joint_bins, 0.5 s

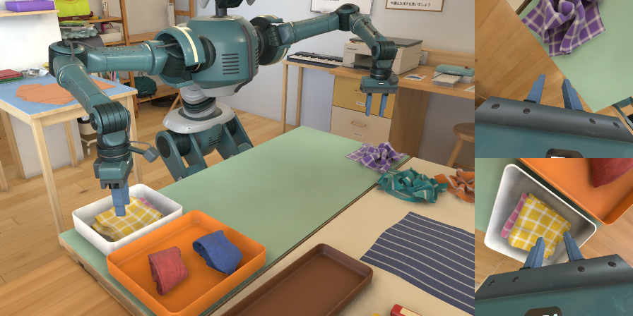R joints 52 102 -66 93 -83 77 -55, 304 -598 87, 0 0 -100, 72 -69 0, 38. L joints 114 54 -123 100 103 -75 -11, 468 295 119, -1 0 -100, -77 -63 1, 35. Torso joints 293. Base. Camera 1028 -982 565, -62 66 -42, 73 69 -1

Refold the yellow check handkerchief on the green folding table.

127 127 128 118 130 128 139 88 128 128 128 128 128 128 128 80 128 128 128 128
